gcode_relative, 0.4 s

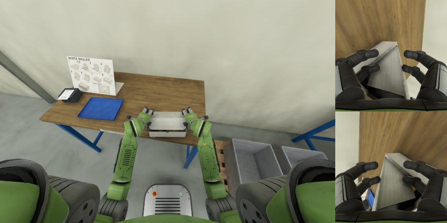R 536 -128 117, 74 11 -67, -62 -30 -73, 48, tips 18 -32 131, 18 32 131, -18 32 130, -18 -32 131. L 536 127 118, 73 -11 -67, 62 -31 72, 47, tips 18 32 130, 18 -32 130, -18 -32 130, -18 32 131. Base. Head 0 52. Camera 107 0 727, 62 0 -79, 0 -100 0

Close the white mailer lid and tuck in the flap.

T1 G91 G1 X-5.8 Y-33.8 Z11.3 A0.0 B2.3 C-1.4 S48.2
T2 G91 G1 X-1.8 Y-0.2 Z-8.0 A0.0 B-0.7 C0.2 S47.4
